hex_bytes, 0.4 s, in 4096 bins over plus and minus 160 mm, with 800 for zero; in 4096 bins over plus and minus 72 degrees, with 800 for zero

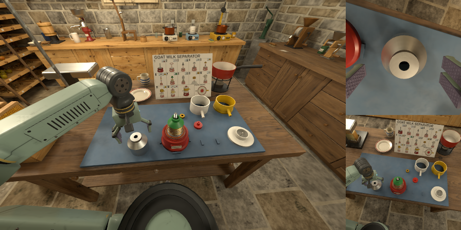R -160 405 288, 0 100 0, -94 0 -35, 111. Base. Head -5 45. Camera 529, 0 71 71, 100 0 0

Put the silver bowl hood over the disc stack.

80280CA86800800800141800800800800800
